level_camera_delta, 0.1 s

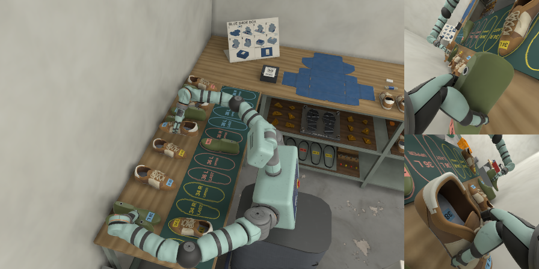R -128 1255 1283, -19 98 6, -30 1 -95, 73, tips 13 -4 105, 18 81 105, 4 83 105. L -293 1250 663, -19 98 6, -32 -1 -95, 57, tips 14 -6 105, 17 -75 105, 3 -76 105. Base. Camera 1348, 1 72 70, 100 -1 0

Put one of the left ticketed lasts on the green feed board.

R540478496500500500484t500507501i500494501m500498500 L545480513500499500485t502458489i499529495m501514498 B500500500
